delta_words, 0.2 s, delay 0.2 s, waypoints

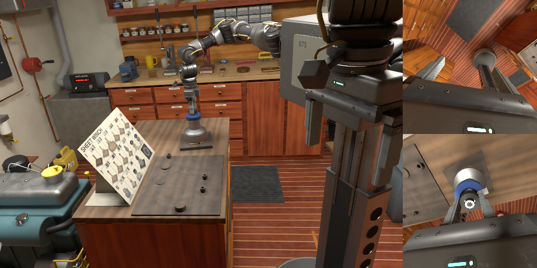R -94 579 1453, 0 100 0, 17 0 98, 42. L 178 228 363, 0 100 0, -39 0 92, 110. Base. Camera 771, -4 44 89, 100 9 0

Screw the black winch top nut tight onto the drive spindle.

R left 1 up 1 near 1 cw 52 close 6 L left 1 away 1 B500500499
